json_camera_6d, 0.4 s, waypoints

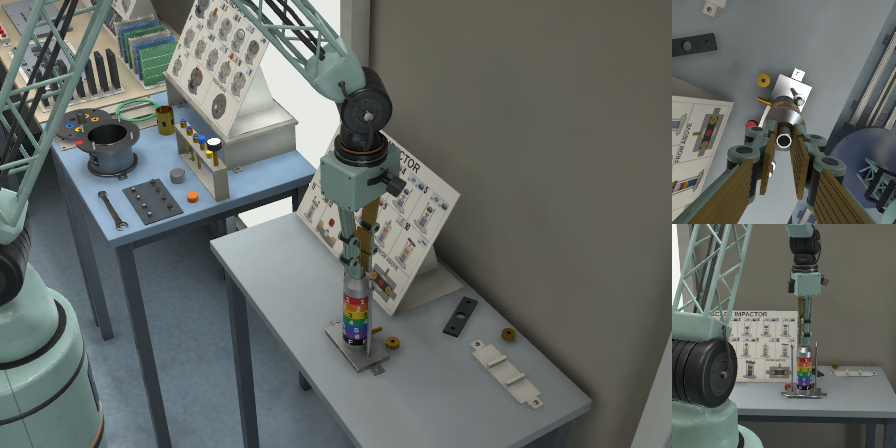R 42 71 1510, 0 79 61, -70 43 -57, 17. Camera 2047, 0 -79 -61
{"arm": {"position": [0.042, 0.071, 1.510], "rotation": [0.712, 0.428, -0.557, -0.702, 0.433, -0.565], "gripper": 0.017}}

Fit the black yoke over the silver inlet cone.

{"arm": {"position": [0.042, 0.066, 1.506], "rotation": [0.714, 0.428, -0.554, -0.700, 0.436, -0.565], "gripper": 0.029}}
